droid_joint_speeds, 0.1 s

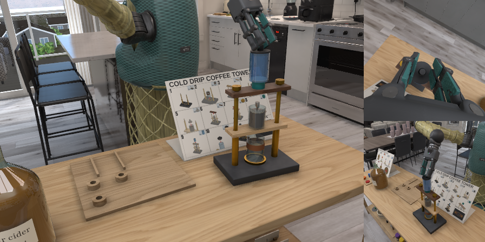R joints 123 44 69 103 81 66 59, 861 -185 428, 61 2 -79, 4 -100 0, 36. Torso joints 589. Camera 1494 -893 571, -77 51 -38, 57 82 -5

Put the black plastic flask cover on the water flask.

[0.06, 0.02, 0.02, 0.05, 0.04, 0.05, 0.01, 0.68, 0.001]
